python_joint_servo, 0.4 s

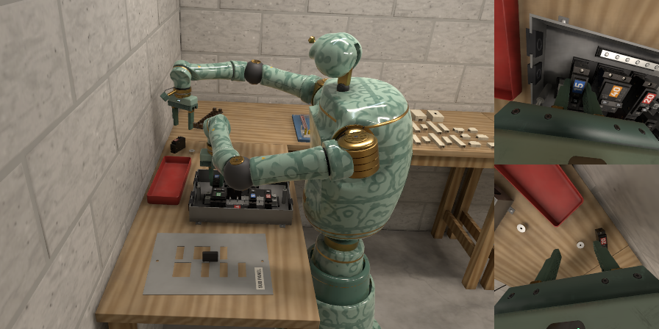R joints 105 38 -94 63 -122 112 108, 610 -320 1015, 1 0 -100, 87 -50 1, 62. L joints 84 3 -83 84 113 -115 27, 459 -48 915, 0 0 -100, -100 0 0, 23. Torso joints 306. Base. Camera 380 1212 1661, -2 -88 -47, -100 0 4
right.servo_j([1.826, 0.670, -1.641, 1.098, -2.133, 1.952, 1.881])
right.gripper.move(0.062)
left.servo_j([1.468, 0.057, -1.456, 1.463, 1.975, -2.004, 0.477])
left.gripper.move(0.023)
torso.move(0.306)
base.move(0.000, 0.000, 0.000)

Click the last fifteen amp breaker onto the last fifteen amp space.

left.servo_j([1.447, 0.057, -1.461, 1.457, 1.946, -1.989, 0.463])
left.gripper.move(0.001)
